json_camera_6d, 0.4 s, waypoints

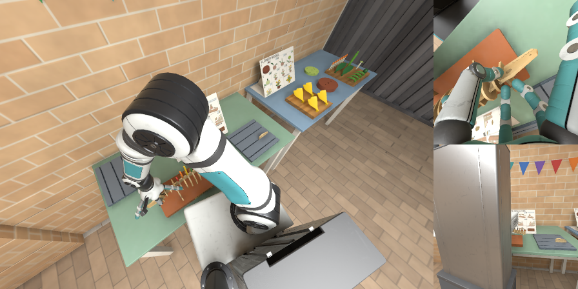R -282 249 755, 0 57 82, -59 -66 46, 23, tips 0 -20 146, 112 -37 129, 12 15 146, -11 16 147, -105 -34 136. Base. Camera 913, 0 -56 -83
{"arm": {"position": [-0.282, 0.249, 0.755], "rotation": [-0.808, 0.487, -0.333, -0.590, -0.665, 0.458], "gripper": 0.023, "thumb": [0.000, -0.020, 0.146], "index": [0.112, -0.037, 0.129], "middle": [0.012, 0.015, 0.146], "ring": [-0.011, 0.016, 0.147], "little": [-0.105, -0.034, 0.136]}, "base": [0.000, 0.000, 0.000]}

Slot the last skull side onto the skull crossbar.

{"arm": {"position": [-0.208, 0.147, 0.705], "rotation": [-0.808, 0.487, -0.333, -0.590, -0.665, 0.458], "gripper": 0.023, "thumb": [0.000, -0.019, 0.146], "index": [0.112, -0.036, 0.129], "middle": [0.012, 0.016, 0.146], "ring": [-0.011, 0.016, 0.147], "little": [-0.110, -0.035, 0.132]}, "base": [0.000, 0.000, 0.000]}
